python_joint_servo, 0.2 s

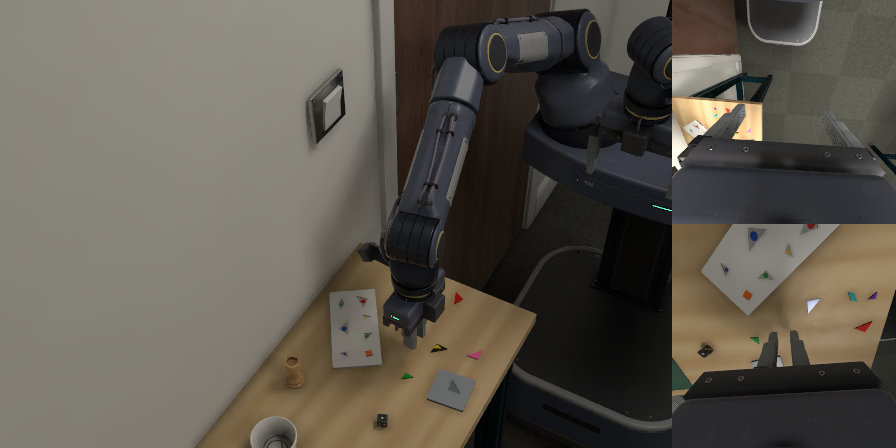R joints -1 64 1 51 -23 67 -77, 648 -193 41, 0 0 -100, -100 4 0, 17. L joints -48 22 -13 97 -12 74 40, 376 28 261, 0 0 -100, 0 100 0, 110. Torso joints 496. Camera 1375 204 1133, -57 -42 -71, -53 84 -7
right.servo_j([-0.018, 1.116, 0.019, 0.898, -0.403, 1.166, -1.342])
right.gripper.move(0.017)
left.servo_j([-0.833, 0.383, -0.221, 1.695, -0.210, 1.286, 0.700])
left.gripper.move(0.110)
torso.move(0.496)

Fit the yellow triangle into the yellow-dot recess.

right.servo_j([-0.026, 1.087, 0.065, 0.981, -0.452, 1.135, -1.539])
